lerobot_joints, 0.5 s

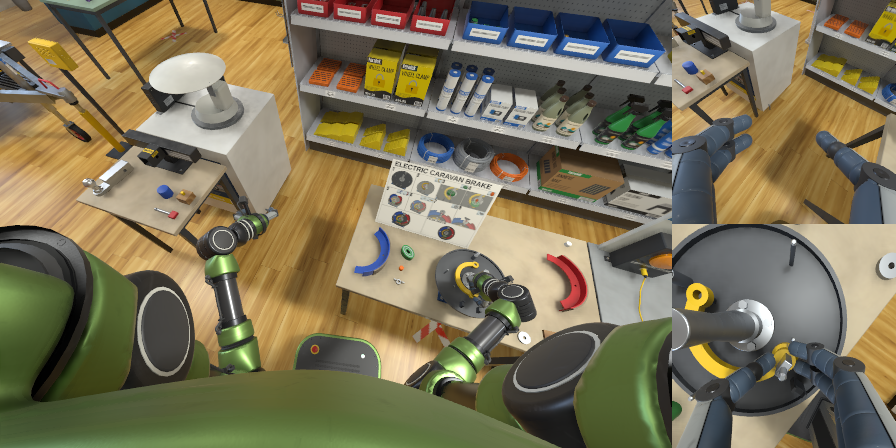R joints 47 -9 97 37 -70 92, 381 -466 900, 9 -20 -97, -88 -47 2, 15, tips 0 -17 145, 12 13 146, -12 17 147. L joints 25 -18 127 47 -70 65, 497 320 1106, 72 26 -64, 34 -94 0, 69, tips 0 44 145, 12 -43 146, -12 -42 146. Torso joints 802. Base. Camera 98 7 1791, 49 6 -87, 12 -99 0
{"right_j1.pos": 46.9, "right_j2.pos": -9.2, "right_j3.pos": 97.5, "right_j4.pos": 37.0, "right_j5.pos": -69.6, "right_j6.pos": 92.5, "right_grip.pos": 12, "right_thumb_x.pos": 0.0, "right_thumb_y.pos": -17.1, "right_thumb_z.pos": 145.0, "right_index_x.pos": 11.5, "right_index_y.pos": 13.2, "right_index_z.pos": 146.1, "right_middle_x.pos": -11.5, "right_middle_y.pos": 17.0, "right_middle_z.pos": 146.8, "left_j1.pos": 24.9, "left_j2.pos": -18.2, "left_j3.pos": 127.0, "left_j4.pos": 47.2, "left_j5.pos": -70.0, "left_j6.pos": 65.2, "left_grip.pos": 55, "left_thumb_x.pos": 0.0, "left_thumb_y.pos": 43.9, "left_thumb_z.pos": 144.9, "left_index_x.pos": 11.5, "left_index_y.pos": -42.7, "left_index_z.pos": 146.5, "left_middle_x.pos": -11.5, "left_middle_y.pos": -42.4, "left_middle_z.pos": 146.5, "t1.pos": 802.2, "forward.pos": 0.0, "left.pos": 0.0, "turn_left.pos": 0.0}

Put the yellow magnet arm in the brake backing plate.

{"right_j1.pos": 47.0, "right_j2.pos": -8.8, "right_j3.pos": 93.2, "right_j4.pos": 38.3, "right_j5.pos": -66.5, "right_j6.pos": 89.7, "right_grip.pos": 0, "right_thumb_x.pos": 0.0, "right_thumb_y.pos": 6.9, "right_thumb_z.pos": 134.3, "right_index_x.pos": 11.5, "right_index_y.pos": -3.8, "right_index_z.pos": 138.9, "right_middle_x.pos": -11.5, "right_middle_y.pos": -9.5, "right_middle_z.pos": 133.1, "left_j1.pos": 24.9, "left_j2.pos": -18.2, "left_j3.pos": 127.0, "left_j4.pos": 47.2, "left_j5.pos": -70.0, "left_j6.pos": 65.2, "left_grip.pos": 55, "left_thumb_x.pos": 0.0, "left_thumb_y.pos": 44.2, "left_thumb_z.pos": 144.9, "left_index_x.pos": 11.5, "left_index_y.pos": -42.5, "left_index_z.pos": 146.5, "left_middle_x.pos": -11.5, "left_middle_y.pos": -42.5, "left_middle_z.pos": 146.5, "t1.pos": 802.3, "forward.pos": 0.0, "left.pos": -0.2, "turn_left.pos": 0.0}
